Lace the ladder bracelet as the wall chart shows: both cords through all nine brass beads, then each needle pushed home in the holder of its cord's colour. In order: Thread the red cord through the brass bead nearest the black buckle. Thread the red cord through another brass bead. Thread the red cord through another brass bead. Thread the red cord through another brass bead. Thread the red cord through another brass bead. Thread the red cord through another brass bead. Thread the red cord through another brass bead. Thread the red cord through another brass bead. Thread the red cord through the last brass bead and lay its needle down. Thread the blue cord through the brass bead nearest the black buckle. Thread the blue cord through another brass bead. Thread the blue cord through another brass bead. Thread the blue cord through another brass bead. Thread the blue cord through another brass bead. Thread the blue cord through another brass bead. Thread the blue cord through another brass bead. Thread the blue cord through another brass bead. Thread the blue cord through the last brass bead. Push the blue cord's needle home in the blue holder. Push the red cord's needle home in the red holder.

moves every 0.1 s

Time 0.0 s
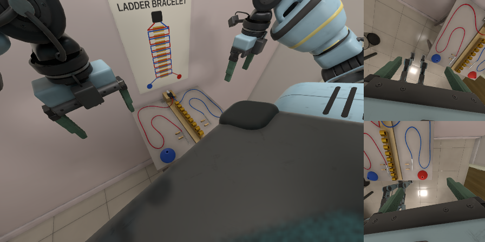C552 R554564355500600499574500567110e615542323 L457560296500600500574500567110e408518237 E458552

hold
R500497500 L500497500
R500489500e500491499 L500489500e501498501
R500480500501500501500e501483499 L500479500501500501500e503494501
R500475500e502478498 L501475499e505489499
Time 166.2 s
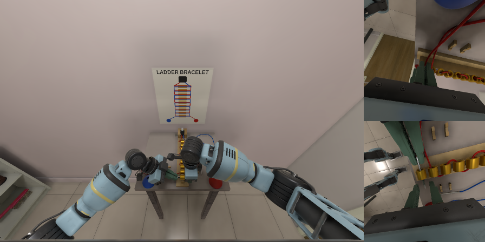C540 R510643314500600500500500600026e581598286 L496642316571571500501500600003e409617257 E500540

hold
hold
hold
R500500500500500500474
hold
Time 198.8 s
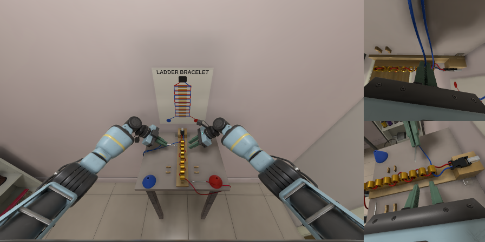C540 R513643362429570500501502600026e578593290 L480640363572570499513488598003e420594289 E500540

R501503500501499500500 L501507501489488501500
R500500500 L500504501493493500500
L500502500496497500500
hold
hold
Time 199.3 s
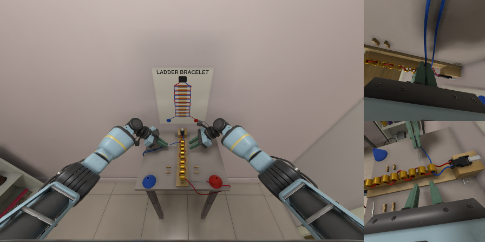C540 R513643362429570500500501600026e578593290 L480642363571570499500501600003e422594289 E500540

hold
R499500500 L501500500
R497500500 L504500500
R495500500 L508500500
R495500500 L512500500
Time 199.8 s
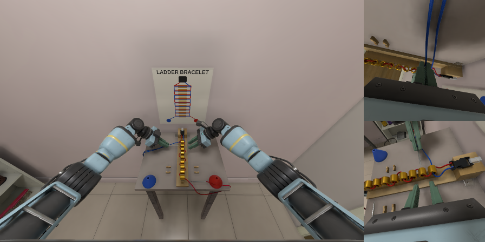C540 R511643362429570500500501600026e577593290 L483642363571570499500500600003e423594289 E500540

R495500500 L515500500
R495500500501500499500 L517500500
R497500500 L518500500
R499500500500500500500 L519499500
L518500501
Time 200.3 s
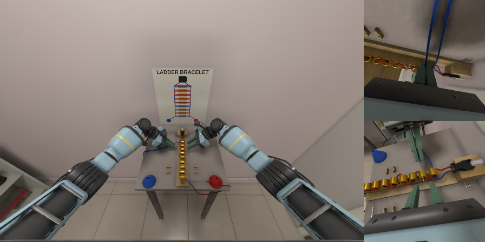C540 R510643362429571500500500600026e576593290 L492642363571570499501500600003e428594290 E500540

L516500501
L512500500
L508500499
L504500500
L501500500
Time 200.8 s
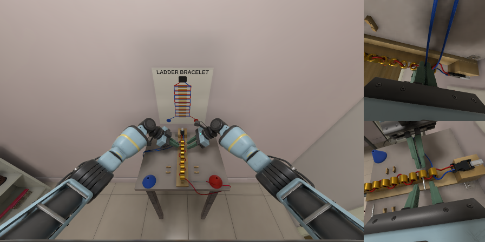C540 R510643362429571500500500600026e576593291 L497642363571570499501500600003e432594291 E500540

hold
hold
hold
R500500500500500500474
hold
hold
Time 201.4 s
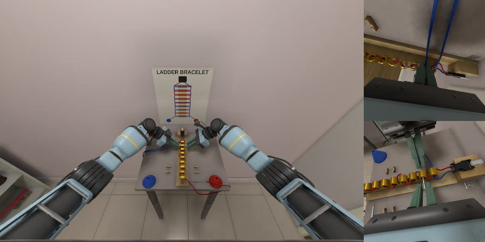C540 R510643362429571500501500600004e576593291 L497642363571570499501500600003e432594291 E500540

hold
hold
hold
L500500500500500500522
hold
hold
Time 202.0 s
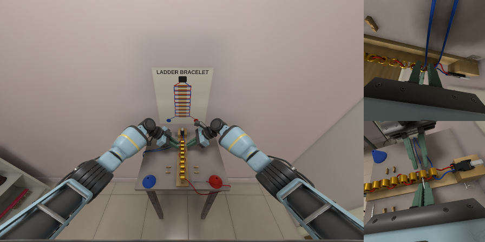C540 R510643362429571500500500600003e576593291 L497642363571570499501500600025e432594291 E500540

hold
R502500500 L500499500
R506500500 L498497500
R513500500 L496493500
R523499499 L493489499501500500500
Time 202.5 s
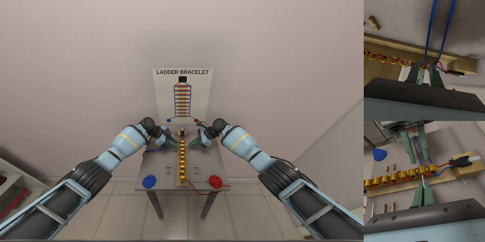C540 R514643362429571500501500600003e578593290 L496640363571570499501500600025e431594291 E500540

R533498498500501499500 L489485497502502500500
R544497495499502497500e534499490 L484482494503504500500e477499496
R551494491499503496500e542498487 L482480491505505500500
R556491487499503494500 L482483489506506500500
R559489484499504493500 L484487489506506500500
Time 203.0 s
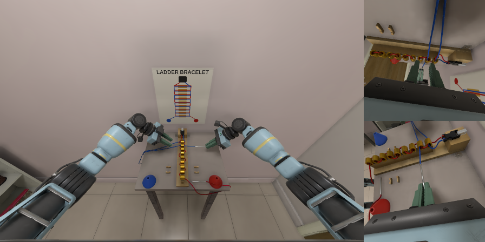C540 R540640357435576503506501600003e597593284 L487631359571570500509491599025e419594288 E500540

R561487483498505492500 L488491492505505500500
R561487481498505491500 L493494494503504500500
R561487482498505491500 L497497497
R560487482498505491500
R560487482498505491500e534480477
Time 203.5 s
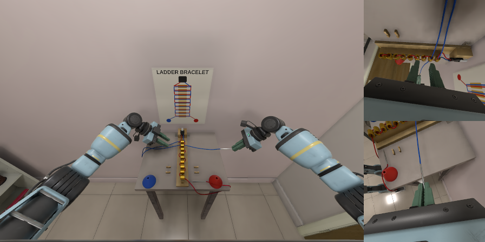C540 R573633347449586506516502599003e619587271 L484629357571570500513488598025e414595286 E500540

R561486481498505491500e533478477
R561486481498505491500e528479477
R561487482498506491500e525480477
R561486482498506491500e522479477
R560488481498505491500e519480478
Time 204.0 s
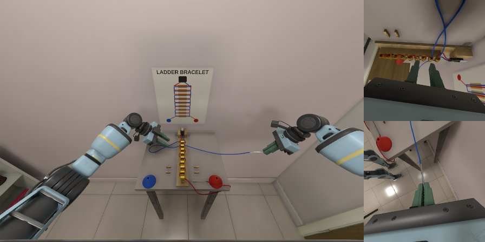C540 R607626337465593508527502596003e634576258 L484629357571570499513488598025e414595286 E500540

R561486482498505491500e517479479
R561487481498505491500
R561486481498505491500
R561485481498506491500
R560486482498506491500
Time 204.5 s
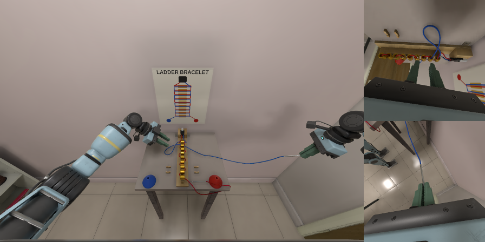C540 R640618327482598507537500593003e642565247 L484629357571570500513488598025e414595286 E500540

R561487481498505491500
R562486481499505491500
R561486481499505491500
R561486481498506490500
R560486482498506490500
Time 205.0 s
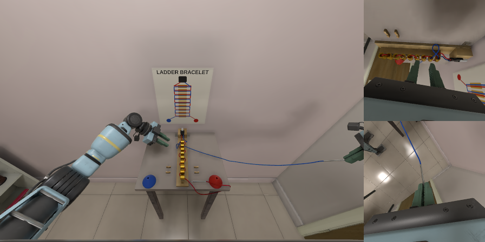C540 R674610316500600505545496589003e645559242 L484629357571570500513488598025e414595286 E500540

R557487483499505492500
R552489485499503493500
R542492488499502495500
R531494492499502497500
R520497496
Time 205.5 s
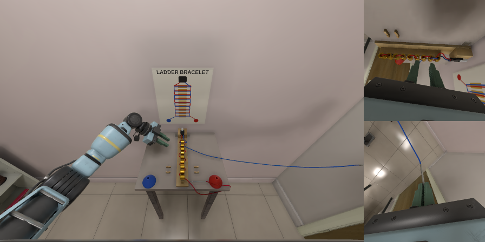C540 R697605309508600503550493586003e643557248 L484629357571571500513488598025e414595286 E500540

R510498498
hold
R501500500
hold
hold
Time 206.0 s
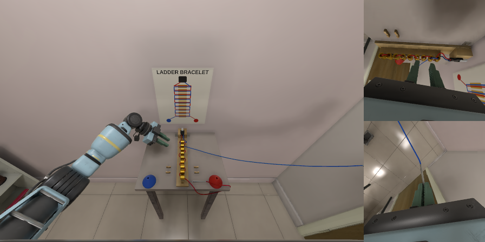C540 R699605309509600503550493587003e642556250 L484629357571570500513488598025e414595286 E500540

hold
hold
R492501501
R483502502499502501500
R471503502498504503500 L499500500
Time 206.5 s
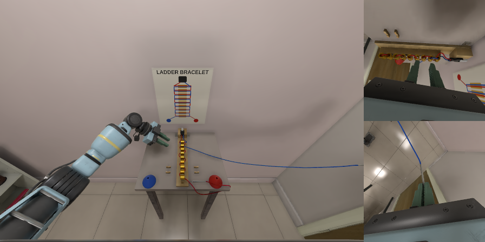C540 R694605310508600502551494586003e643557248 L484629357571570500513488598025e414595286 E500540

R458505504497505505500e505498484
R447507504496507506500
R439508505496508507500
R435508505496508507500
R435508506495508507500
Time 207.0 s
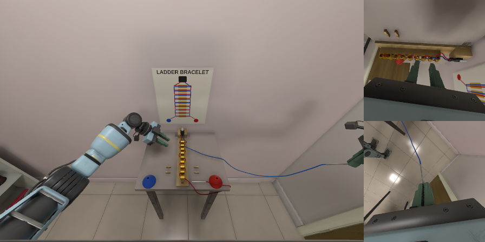C540 R663609312498600494562506578003e645557240 L484628357571570499513488598025e414595286 E500540

R435509506495509507500
R435509506496509507500
R435508506496508507500
R435508506495508507500
R435508507495509507500
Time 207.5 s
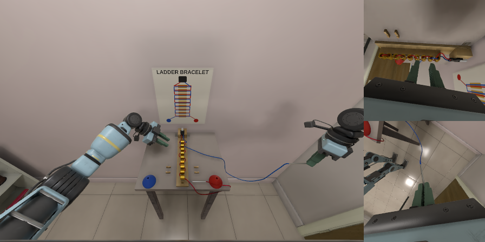C540 R628614315484598487573520566003e643562244 L484628357571571500513488598025e414595286 E500540

R435509507496509507500e491515517
R436508506496508507500e490515517
R435507506496508507500e488516519
R436509506496508507500e485520521 L501501500
R437508507496509507500 L502500500501501500500
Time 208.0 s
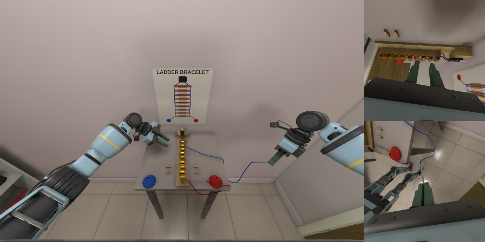C540 R592619319470594483579534552003e637572255 L484629357571570499513487598025e414595286 E500540

R436508510496510508500 L507499498503503500500
R437507513496511509500 L513497497505505499500
R438506518495514511500 L520496495507508499500
R439505523496517512500 L526495493510510500500
R439505526496518513500 L530494492512512500500
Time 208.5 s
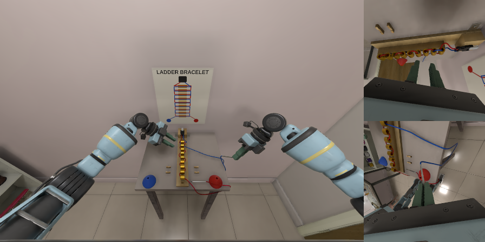C540 R558622328449585486581553527003e624584267 L494627354571570499526474593025e417596287 E500540

R441505527496519513500 L531494491513513500500
R443505527497518512500 L532494491513513500500
R448505525498516511500e473515512 L532495491513513500500
R455506520498513509500e476512510 L530496492512512500500
R463507515499509506500 L528499494510510500500
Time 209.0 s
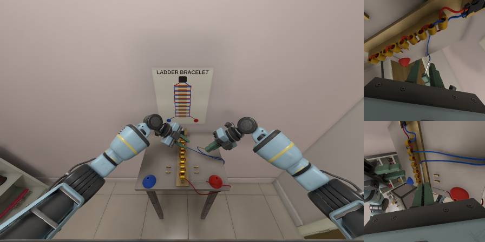C540 R530625341431572499572569501003e608594275 L511624350571570499547454576025e425596288 E500540

R473508509 L524505496507507500500
R482506504500502501500 L521508497504504499500
R490503501 L516510498
R495503500 L513511499500500500500
R498501501 L509508500
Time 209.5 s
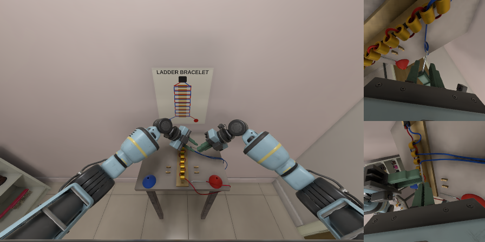C540 R522628342430571500571570499003e602597277 L521629348571570499550450571025e433597289 E500540

L505506500
L502503500
hold
hold
hold
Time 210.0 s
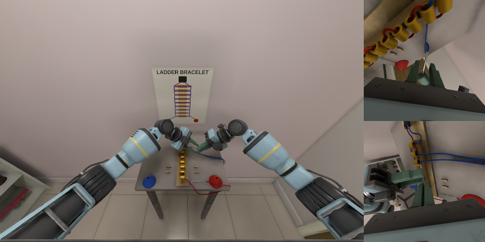C540 R522628342430571500571570499003e602597278 L521630348571570499550450571025e434597289 E500540

L500500500500500500475
hold
hold
hold
hold
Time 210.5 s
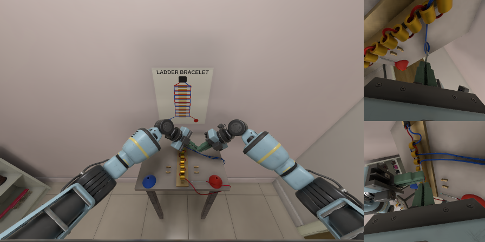C540 R522628342430571501571570499003e602597278 L521630349571570499550450571003e434597289 E500540

hold
R500500500500500500521
hold
hold
hold
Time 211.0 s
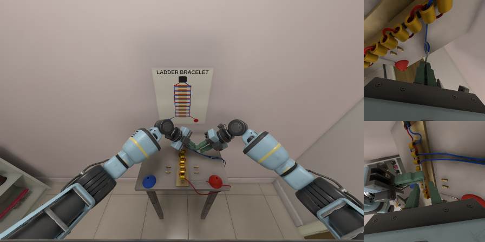C540 R522628342430571501571570499024e602597277 L521630348571570499550450571003e434597289 E500540

hold
R503497500
R507494500500499500500 L500500501501500501500
R508492505 L500500501508507501500
R506493512 L500500500518518500500
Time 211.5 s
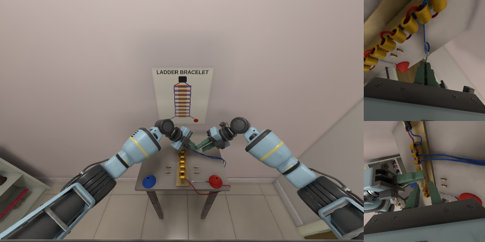C540 R525625344430571500571570500024e603595278 L521630349571571500556445562003e434597289 E500540

R503496517 L499500500527527500500
R501499520 L499500500533533500500
R500501518 L500500500536536499500e495495504
R498502514 L500500500537537500500
R496504509 L499500501536536500500
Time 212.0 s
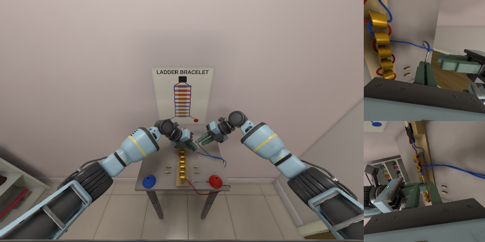C540 R525625353430571500571570500024e597593283 L521630349571570500569431477003e432595290 E500540

R494505504 L500500500534535500500
R495506501 L500500500528529500500
R496505500 L500500500520520500500
R497503500 L500500500512512500500
hold
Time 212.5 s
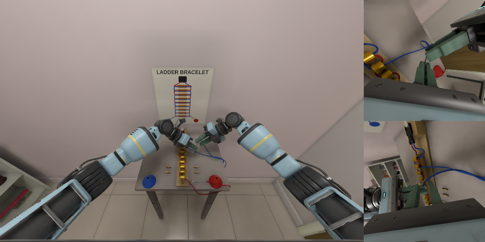C540 R523627353430571500571570500024e595593284 L521630349571570500549450429003e431594290 E500540

hold
hold
hold
R500500500500500500476
hold
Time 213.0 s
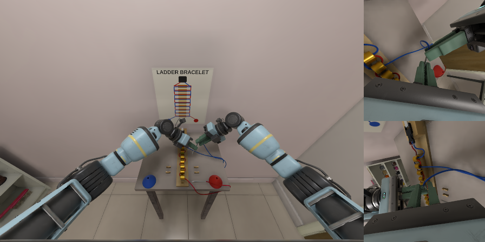C540 R523627353430571500571570500011e595593284 L521630349571570499549450429003e431594291 E500540

hold
hold
hold
hold
L500500500500500500523
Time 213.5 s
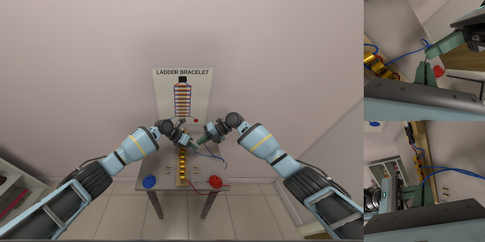C540 R523627353430571500571570500003e595593284 L521630349571570500549450429003e431594290 E500540

hold
hold
hold
hold
L498498500
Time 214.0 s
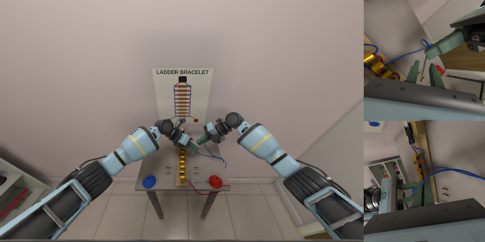C540 R523627353430571500571570500003e595593284 L521630349571570500549450429026e431594290 E500540

R500500500500501500500 L496496500
R501501500497504501500 L491494501502502500500
R501502500493507501500 L485494502505505500500
R502504500488511500500 L477495505509509500500
R503507500483516500500 L471497507513513500500
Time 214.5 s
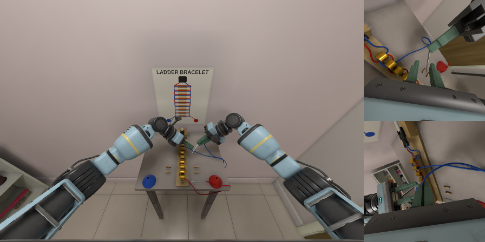C540 R523629353430571500570569480003e595594284 L513627350571570500542458420026e426594290 E500540

R504509501480520500500 L469501509516516500500
R504509501478523500500 L469507510518519500500
R503510501476524500500 L472512509518518500500
R503511501476524500500 L476515507516515500500
R502511501476524500500 L481519506513513500500
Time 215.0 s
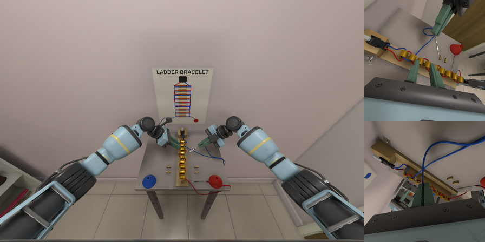C540 R525634354430571500549548427003e594595283 L498633355571570500514486402026e419594289 E500540

R501512501476523500500e498500501 L485521505510511500500
R500513502476523500500 L489520503508509500500
R500513502477524500500 L491517502507507500500
R499512501479522500500 L494512502505504500500
R499511501482518500500 L496508501503502500500
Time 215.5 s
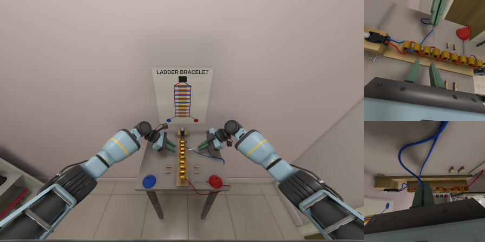C540 R525641355429571499512511401003e592597283 L493641356571570499501499400026e420595287 E500540

R500508501486513500500 L498503501502501500500
R500506500491509500500
R500503500496505500500
hold
hold
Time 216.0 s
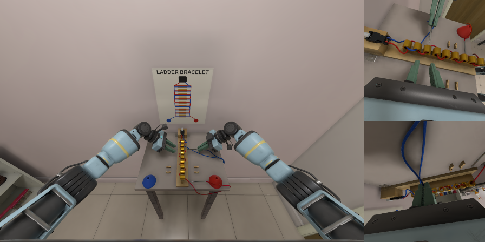C540 R525643355429571500500499400003e591597283 L492642356571570500500500400026e419596287 E500540

hold
R498500500 L501500500
R496500500 L502500500500501500500
R492500501 L504500500
R488500501 L506500500
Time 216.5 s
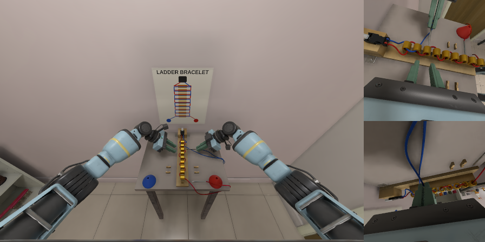C540 R522643355429571500500499400003e589597283 L494642356571570499499500400026e420596288 E500540

R485500501 L506500500
R483500500 L504500500
R482500500 L503500499
R482500500
R482500501
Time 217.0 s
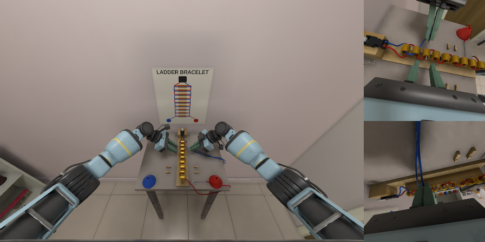C540 R513643355429571499500499400003e584598285 L495642356571570499499500400026e421596288 E500540

R484500501
R488500500
R492500500
R496500500
hold
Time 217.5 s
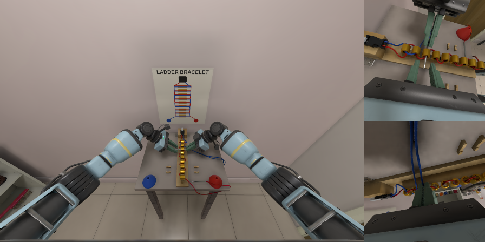C540 R508643355429571500500500400003e580598286 L495642356571570499499500400026e421596288 E500540

hold
hold
L500500501500500500474
hold
L500500500
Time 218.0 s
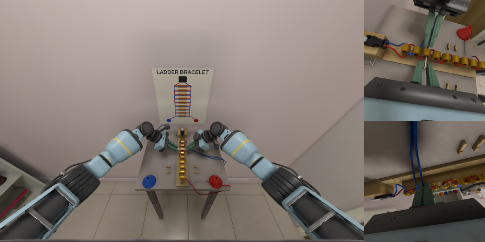C540 R508643355429571500500500400003e580598286 L495642356571570499499500400005e422596288 E500540

hold
hold
hold
hold
hold
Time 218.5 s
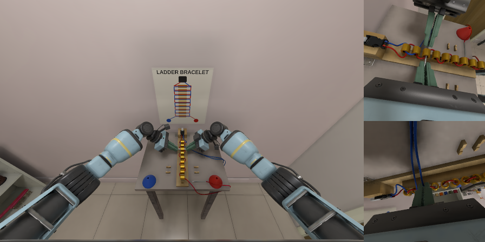C540 R508643355429571500500500400003e580598286 L495642356571570499499500400003e422596288 E500540

R500500500499500500522
hold
hold
hold
hold
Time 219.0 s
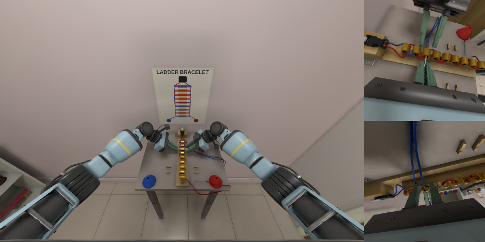C540 R508643355429571499500499400025e580597286 L495642356571570499499500400003e422596288 E500540

R501498500 L497500500
R503495500 L491500500
R506490499501499500500 L481500500
R509486498 L471499500e480497496
R514483495502498500500 L460497498500499502500
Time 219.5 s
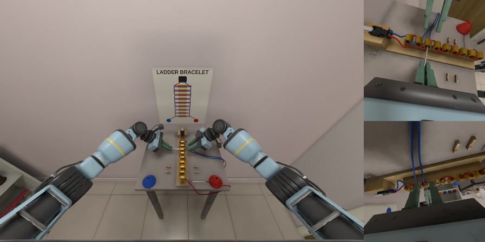C540 R511638354429571499501500400025e583597286 L485642356571570500499500400003e416595286 E500540

R517481492504496500500 L452494495499499504500
R519483489506494499500e524496493 L445491492499498505500
R518486488506493499500e523496493 L441489490499498507500
R514490490505494500500 L439487488499497508500
R509494493503496501500 L438487487498497509500
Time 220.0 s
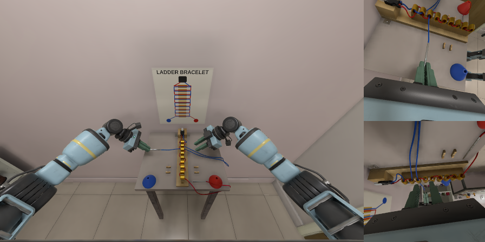C540 R520631349430571499511510401025e595596282 L454636351562579502504499400003e396591279 E500540

R505496496502498500500 L438485488498497509500
L437485488499497509500
L438486487499497509500e468478482
L438486487498497510500
L437485487498497510500
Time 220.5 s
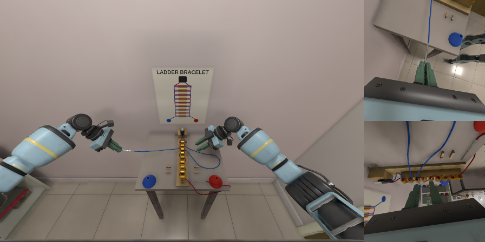C540 R521630349430572499512511401025e596596282 L420628345546589503511498401003e378580269 E500540

L437486487499497509500
L437485488499497509500
L437485487499496510500
L438485487499496510500
L437485488499497509500
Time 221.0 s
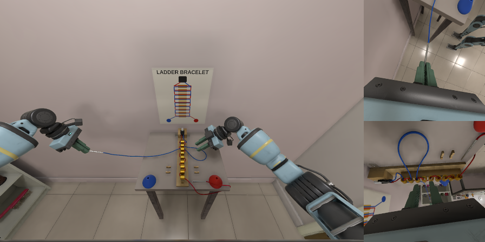C540 R521630348430571499512511401025e596596282 L385620338530595504518499402003e367571259 E500540

L437484488498497509500
L437485487498497509500
L437485487499497510500
L437485487499496510500e494484494
L438484487499496510500
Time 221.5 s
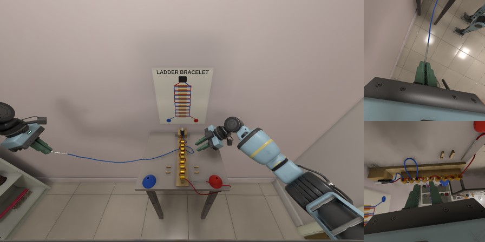C540 R521630348430572499512511401025e596596282 L351612331513599503524500403003e363562254 E500540

L437484487499497510500
L439486488499497509500
L442487489499497508500
L452489491499498506500
L462492493499499505500
